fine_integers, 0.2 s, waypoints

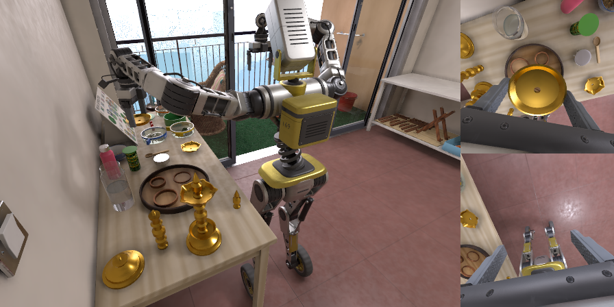R 399 -55 417, 0 0 -100, 0 -100 0, 110. L 168 578 346, 0 0 -100, 88 -47 0, 90. Base. Camera -692 563 689, 78 -31 -54, -39 -92 -2
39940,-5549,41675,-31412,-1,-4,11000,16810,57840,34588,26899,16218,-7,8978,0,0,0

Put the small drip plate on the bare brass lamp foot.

39949,-5568,41675,-31409,1,-5,11000,16815,57823,34656,26900,16219,-6,7978,-827,0,0
